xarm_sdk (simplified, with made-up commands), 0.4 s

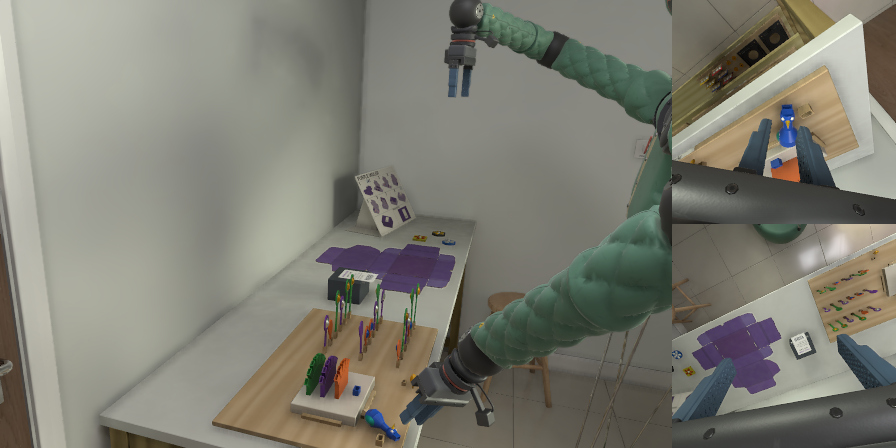R 633 -107 663, 0 0 -100, 0 100 0, 110. L 478 528 72, 55 3 -83, 49 80 35, 28. Camera 198 1366 688, 46 -84 -26, -87 -49 3
right.set_servo_cartesian([633.0, -107.4, 663.4, -179.9, -0.1, 180.0])
right.set_gripper_position(850)
left.set_servo_cartesian([477.7, 527.6, 71.8, 157.0, 25.2, 138.2])
left.set_gripper_position(216)

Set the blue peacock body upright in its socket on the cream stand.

right.set_servo_cartesian([632.9, -107.4, 663.4, -180.0, -0.1, 180.0])
left.set_servo_cartesian([489.3, 527.6, 59.7, 157.4, 36.4, 148.3])
